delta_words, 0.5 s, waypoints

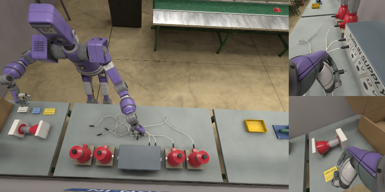R -870 1082 518, 70 72 0, -50 48 -72, 11, tips 17 28 106, 17 66 108, 6 43 74, -10 40 66. L -20 1202 269, -30 84 -46, -93 -37 -7, 1, tips 18 -34 106, 19 -56 108, 7 -45 64, -11 -42 57. Base. Camera 1254, 3 88 48, 100 -3 0

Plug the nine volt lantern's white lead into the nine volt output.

R right 0 open 1t500500500i500500500m500500500r500500500 L left 1 near 24 tipaway 1 ccw 1 close 1t500497498i500505498m500500501r500500501 B500500500
